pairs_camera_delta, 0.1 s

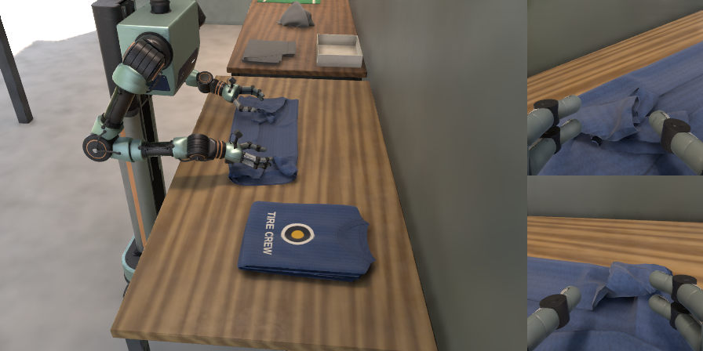R 5 -68 1577, 93 10 35, 24 57 -79, 59, tips 0 -39 145, 12 37 147, -12 37 146. L -28 -300 1901, 92 38 -11, -38 77 -51, 59, tips 0 39 146, 12 -37 147, -12 -37 147. Base. Camera 924, 0 -82 -58

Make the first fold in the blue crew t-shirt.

R: position x=-15 y=-4 z=-2 rotation rx=+0.0 ry=-0.6 rz=+0.8 grip=+6 thumb thumb_x=+0 thumb_y=-3 thumb_z=+0 index index_x=+0 index_y=+3 index_z=+0 middle middle_x=+0 middle_y=+3 middle_z=+0 | L: position x=-5 y=+0 z=+1 rotation rx=-0.1 ry=+0.1 rz=-0.2 grip=+6 thumb thumb_x=+0 thumb_y=+3 thumb_z=+0 index index_x=+0 index_y=-3 index_z=+0 middle middle_x=+0 middle_y=-4 middle_z=+0 | base forward=+0 left=+0 turn_left=+0.0
